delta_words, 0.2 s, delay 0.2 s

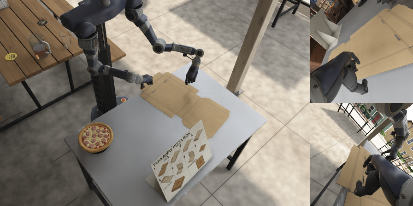R -2 1492 1343, 20 98 5, 70 -18 69, 30, tips 16 16 107, 16 78 108, 6 44 74, -10 40 66, -21 39 60. L 319 1491 1392, 6 100 1, 47 -3 88, 36, tips 15 -12 112, 15 -82 114, 6 -44 74, -10 -40 66, -21 -39 60. Base. Camera 2389, 3 79 62, 100 -4 0

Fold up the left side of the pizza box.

R right 34 down 6 near 7 tipaway 7 cw 3 tipright 4 open 1t500500500i500500500m500500500r500500501l500500501 L right 0t500500500i500500500m500500500r500499500l501500499 B500500500
